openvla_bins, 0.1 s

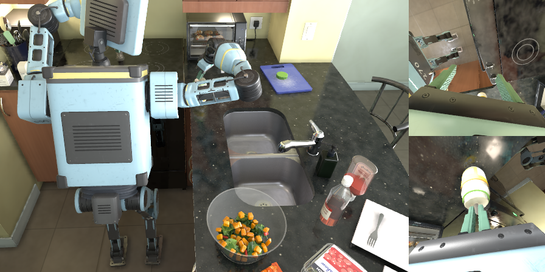R -22 -298 1550, -37 50 78, -56 55 -62, 8. L -380 -429 1473, -1 75 66, 42 -60 68, 90. Camera 1865, 2 -75 -66

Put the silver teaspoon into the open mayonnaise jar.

128 128 129 128 128 128 1 128 128 128 128 128 128 209
